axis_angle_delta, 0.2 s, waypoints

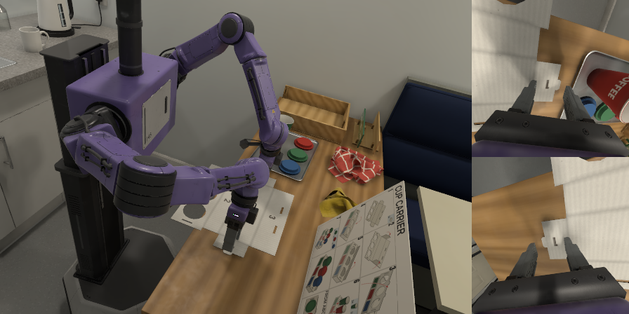R 439 -204 33, -3 -26 -97, 12 96 -26, 54. L 484 135 34, 3 26 -97, 13 96 26, 54. Base. Camera 472 -804 739, -9 81 -58, 96 22 15

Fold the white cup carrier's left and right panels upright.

right position: 0.0 -0.8 -1.4; rotation: 0.99 -0.11 0.00 12.4
left position: 0.2 0.7 -1.4; rotation: -0.99 0.11 0.00 12.4
base: 0.0 0.0 0.0
